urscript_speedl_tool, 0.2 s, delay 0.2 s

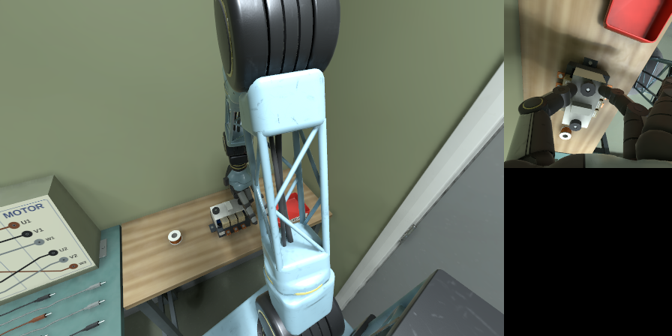R -45 676 577, 1 100 -1, 63 -1 -78, 38, tips 0 -32 176, 30 124 157, 0 29 178, -30 124 157. Camera 1647, 0 66 75, 100 0 0

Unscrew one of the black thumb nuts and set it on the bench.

speedl(in_tool([0.004, 0.003, 0.001, 0.00, 0.00, -0.03]), a=5)
rq_move(209)
set_thumb([0.000, 0.015, 0.000])
set_index([0.000, 0.000, 0.000])
set_middle([0.000, -0.010, 0.000])
set_ring([0.000, 0.000, 0.000])
